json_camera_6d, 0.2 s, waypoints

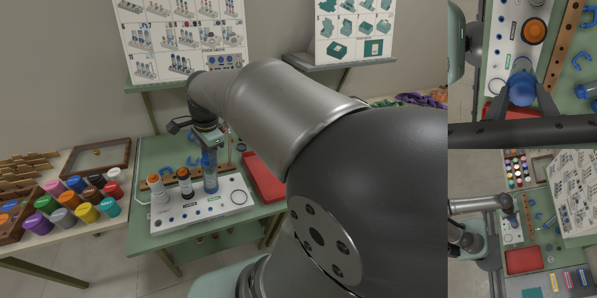R -48 25 540, 0 73 69, -55 -57 61, 41. Base. Camera 603, 0 -73 -69
{"arm": {"position": [-0.048, 0.025, 0.540], "rotation": [-0.837, 0.375, -0.398, -0.547, -0.575, 0.608], "gripper": 0.041}, "base": [0.000, 0.000, 0.000]}

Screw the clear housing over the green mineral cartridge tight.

{"arm": {"position": [-0.049, 0.025, 0.540], "rotation": [-0.992, 0.085, -0.092, -0.125, -0.682, 0.721], "gripper": 0.037}, "base": [0.000, 0.000, 0.000]}
